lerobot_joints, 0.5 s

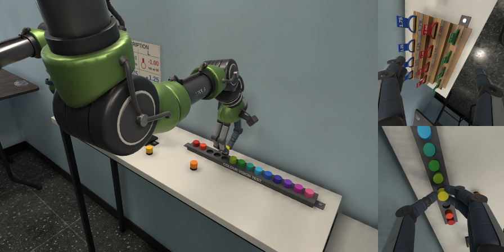R joints 4 5 84 -13 -53 -159, 550 -276 57, -4 0 -100, -93 36 4, 11, tips 0 -13 145, 12 15 146, -12 15 146. L joints 0 -4 102 0 -109 0, 482 221 99, 48 0 -88, -88 0 -48, 126, tips 0 75 145, 12 -74 147, -12 -74 147. Torso joints 805. Base. Camera -77 -451 472, 79 38 -48, 45 -89 3
{"right_j1.pos": 4.3, "right_j2.pos": 4.8, "right_j3.pos": 84.4, "right_j4.pos": -13.2, "right_j5.pos": -53.2, "right_j6.pos": -159.0, "right_grip.pos": 8, "right_thumb_x.pos": 0.0, "right_thumb_y.pos": -13.0, "right_thumb_z.pos": 145.1, "right_index_x.pos": 11.5, "right_index_y.pos": 14.7, "right_index_z.pos": 146.2, "right_middle_x.pos": -11.5, "right_middle_y.pos": 14.9, "right_middle_z.pos": 146.4, "left_j1.pos": 0.0, "left_j2.pos": -4.1, "left_j3.pos": 102.1, "left_j4.pos": 0.0, "left_j5.pos": -109.3, "left_j6.pos": 0.0, "left_grip.pos": 100, "left_thumb_x.pos": 0.0, "left_thumb_y.pos": 75.2, "left_thumb_z.pos": 145.4, "left_index_x.pos": 11.5, "left_index_y.pos": -74.1, "left_index_z.pos": 146.5, "left_middle_x.pos": -11.5, "left_middle_y.pos": -74.1, "left_middle_z.pos": 146.5, "t1.pos": 804.7, "forward.pos": 0.0, "left.pos": 0.0, "turn_left.pos": 0.0}

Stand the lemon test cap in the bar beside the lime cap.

{"right_j1.pos": 4.3, "right_j2.pos": 5.2, "right_j3.pos": 82.6, "right_j4.pos": -13.4, "right_j5.pos": -51.9, "right_j6.pos": -158.6, "right_grip.pos": 0, "right_thumb_x.pos": 0.0, "right_thumb_y.pos": -1.6, "right_thumb_z.pos": 140.6, "right_index_x.pos": 11.5, "right_index_y.pos": 4.9, "right_index_z.pos": 142.4, "right_middle_x.pos": -11.5, "right_middle_y.pos": 4.6, "right_middle_z.pos": 142.9, "left_j1.pos": 0.0, "left_j2.pos": -4.1, "left_j3.pos": 102.0, "left_j4.pos": 0.0, "left_j5.pos": -109.3, "left_j6.pos": 0.0, "left_grip.pos": 100, "left_thumb_x.pos": 0.0, "left_thumb_y.pos": 75.2, "left_thumb_z.pos": 145.4, "left_index_x.pos": 11.5, "left_index_y.pos": -74.1, "left_index_z.pos": 146.5, "left_middle_x.pos": -11.5, "left_middle_y.pos": -74.1, "left_middle_z.pos": 146.5, "t1.pos": 804.7, "forward.pos": -0.1, "left.pos": 0.1, "turn_left.pos": 0.0}
